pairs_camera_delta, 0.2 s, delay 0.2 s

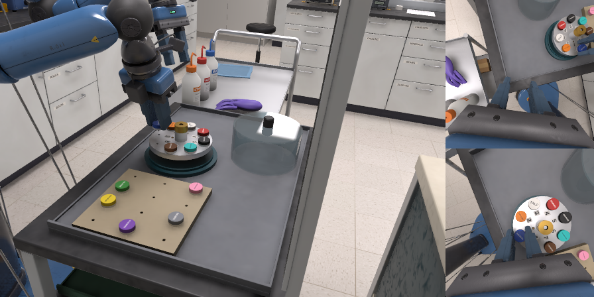R -134 -60 749, 8 70 71, 88 29 -38, 23. L -116 -227 906, 20 94 28, -66 34 -67, 40. Base. Camera 417, 6 -87 -50

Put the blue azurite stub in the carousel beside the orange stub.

R: position x=+0 y=+3 z=+2 rotation rx=+0.1 ry=+0.0 rz=-0.1 grip=-6 | L: position x=+0 y=+0 z=+0 | base forward=+0 left=+0 turn_left=+0.0
